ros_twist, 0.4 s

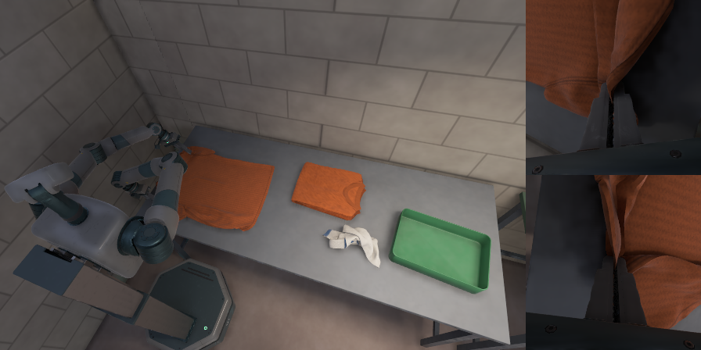R 394 182 27, 15 -30 -94, 8 -94 32, 3. L 766 177 30, 17 -50 -85, -9 85 -52, 3. Base. Camera -102 -780 1342, 51 27 -81, 34 -94 -10

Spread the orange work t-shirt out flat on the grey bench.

right_twist: {linear: {x: 0.002, y: 0.000, z: 0.000}, angular: {x: 0.00, y: 0.00, z: 0.00}}
right_gripper: {position: 0.022}
left_twist: {linear: {x: 0.000, y: 0.001, z: -0.001}, angular: {x: 0.00, y: 0.00, z: 0.00}}
left_gripper: {position: 0.022}
cmd_vel: {linear: {x: 0.000, y: 0.000}, angular: {z: 0.000}}
